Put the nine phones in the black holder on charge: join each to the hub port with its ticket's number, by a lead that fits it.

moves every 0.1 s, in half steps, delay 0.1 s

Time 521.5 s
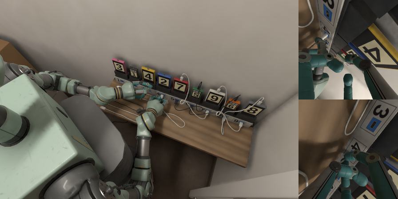C561 R505716372531552580521414547015t500528599i507494636m493494637e480695256 L491695377592520532474473593010t500500647i516490608m483490609e369678378

R515494531m508505499
R513494527t500500501
R510498522
R506500513t500500502i490509500
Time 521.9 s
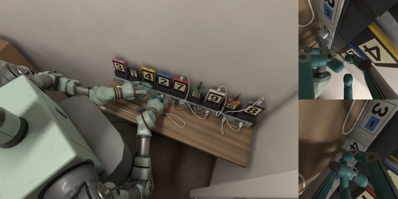C561 R505716373531552580521414547018t500528600i507490634m492490634e481695257 L491694377593520532474473593010t500500647i516490608m483490609e369678378

R504502505
R501504497
R498504492
R497502490t500500497
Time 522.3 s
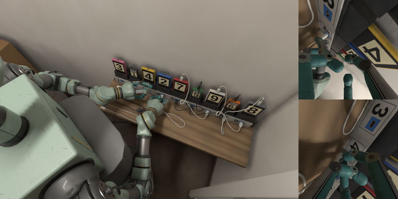C561 R505716372531552580521414547016t500528601i507493636m492493636e480696256 L491695378592520532474473593010t500500647i516490608m483490609e369678378

R498500492m509504498
R498500496t500500499i489505497m510502497
Ri488504496
Ri488504496
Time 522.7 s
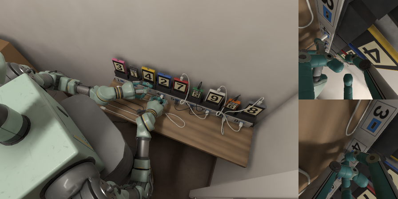C561 R504717371531551580521414547013t500528599i507496638m492497638e479696254 L491695378592520532474473593010t500500647i516490608m483490609e369678378

Rt500500501m510501496
hold
hold
Rt500500501i506504501m494504501
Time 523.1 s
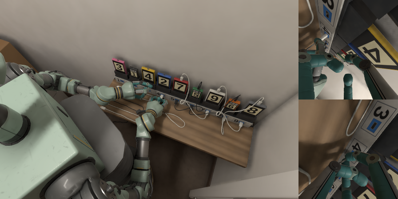C561 R504717371531551580521414547013t500528600i507497639m492497639e479696254 L491695378592520532474473593010t500500647i516490608m483490609e369678378

Rt500500499i506503500m494503500
Rt500499498i506503499m494503499
Ri507504501m493505501
Ri509506504m491507504
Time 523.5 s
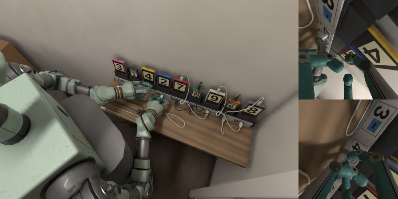C561 R505717371531551580521414547019t500527599i513500638m487500637e479696254 L491695378592520532474473593010t500500647i516490608m483490609e369678378

Ri511508506m490509506
Rt500501501i506507505m495507505
Ri500504503m501503503
Rt500501502i497502502m504502502
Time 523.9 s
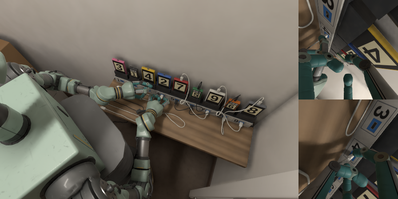C561 R505717371531551580521414547033t500528599i521508644m479509644e479696254 L491695378592520532474473593010t500500647i516490608m483490609e369678378

Rt500501502i497501502m503501502
Rt500500503i498501502m501501502
Rt500500502
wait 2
R500494496m501500500
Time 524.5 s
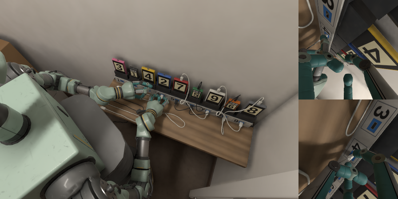C561 R505717371531551580521414547031t500528603i518510646m481510646e479696254 L491695378592520532474473593010t500500647i516490608m483490609e369678378

R499488494
R497476488i500501500
R494466483500498500500
R492460479497492499500
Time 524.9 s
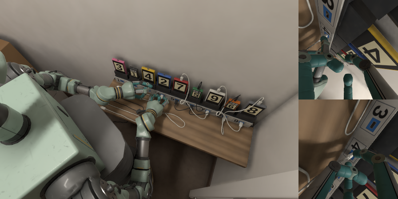C561 R504715370531551580521414547030t500528603i518510646m482510646e479696254 L491695378592520532474473593010t500500647i516490608m483490609e369678378

R493464477496484497500
R495472480493472495500
R496484482492462493500
R498492483491456491500
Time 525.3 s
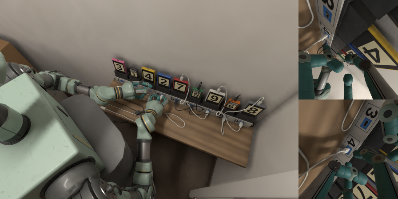C561 R503710367524553582514415551031t500528603i518511646m482510646e488694250 L491695378592520532474473593010t500500647i516490608m483490609e369678378

R497498484490452489500
R497500484490452489500
R497502484489452490500
R498502486489452490500 L497500495504502503500
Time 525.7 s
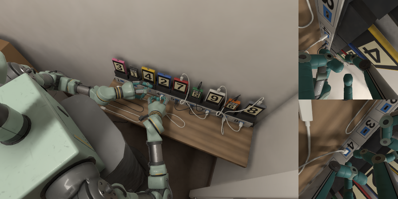C561 R502710365506556583495418556031t500528603i518511646m482510646e506687247 L491695378592520532474473593010t500500647i516490608m483490609e369678378

R499500485489450490500 L495502489506504508500
R498500486489450492500 L491506482513510514500
R499500485489450492500 L490510474519514520500
R499500485489452492500 L487514469525518524500
